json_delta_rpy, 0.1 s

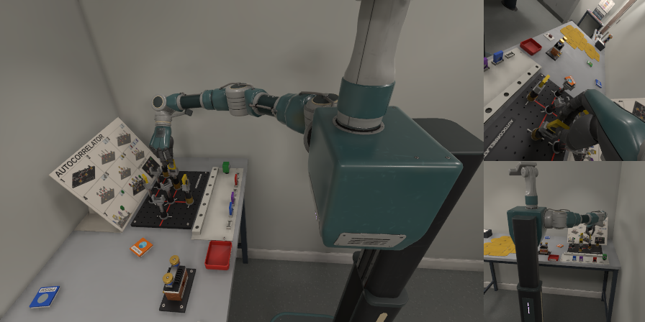R 591 -386 155, 0 -3 -100, 0 100 -3, 4, tips 15 36 124, 24 55 125, 6 55 125, -10 42 56, -22 41 51. Base. Camera 207 386 698, 10 -81 -57, -99 -9 -5

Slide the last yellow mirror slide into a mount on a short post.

{"arm": {"position": {"x": -0.2, "y": -0.6, "z": -2.0}, "grip": 0.00}}
